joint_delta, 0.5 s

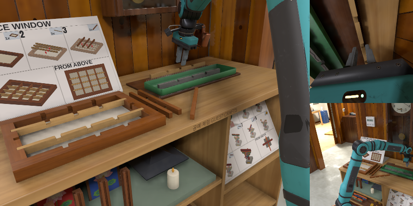R joints 6 20 92 8 56 60, 878 -54 58, 22 9 -97, 91 35 24, 24. Camera -112 325 307, 89 -23 -39, -26 -96 -4

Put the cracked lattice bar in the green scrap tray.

R500504503500489499500
